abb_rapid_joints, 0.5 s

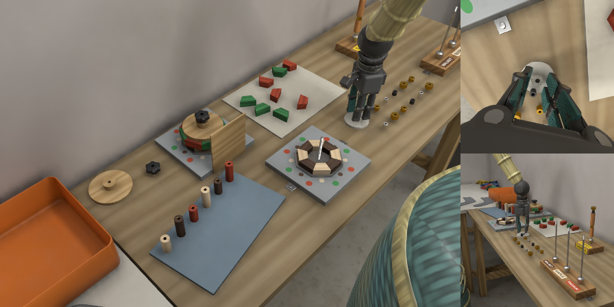R joints 133 -9 -2 101 14 -33 83, 762 -171 43, 1 -1 -100, 100 0 1, 29. Torso joints 586. Camera -130 351 865, 69 -11 -71, -18 -98 -2
MoveAbsJ [133.0,-9.0,-2.3,100.7,13.8,-32.5,83.4], vmax, fine, tool0;
g_MoveTo 29.2;
Set_torso [586.1];

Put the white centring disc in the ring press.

MoveAbsJ [132.1,-9.0,-2.3,100.7,14.0,-31.6,83.3], vmax, fine, tool0;
